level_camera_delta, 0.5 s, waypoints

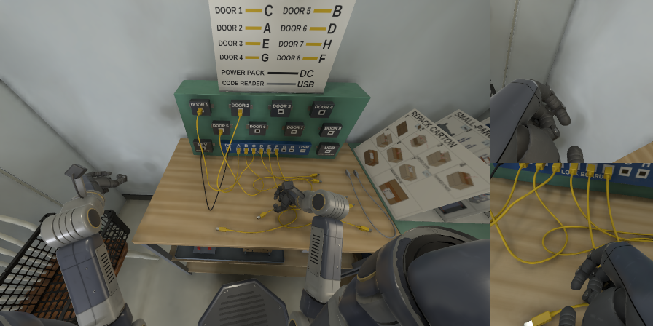R 113 564 303, -52 85 -5, 18 16 97, 11, tips 17 29 106, 18 65 108, 6 43 74, -10 40 66, -22 39 60. L -423 427 336, 17 52 83, 97 3 -22, 15, tips 17 -26 107, 17 -68 108, 7 -44 74, -10 -40 66, -21 -39 59. Base. Head -9 48. Camera 649, 0 74 67, 100 0 0

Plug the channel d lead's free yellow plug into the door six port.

R482529469524420503501t500500500i500500500m500500500r500500500l500500500 L501500500500500500501t500500500i500500500m500500500r500500499l500500500 B500500500 E499500
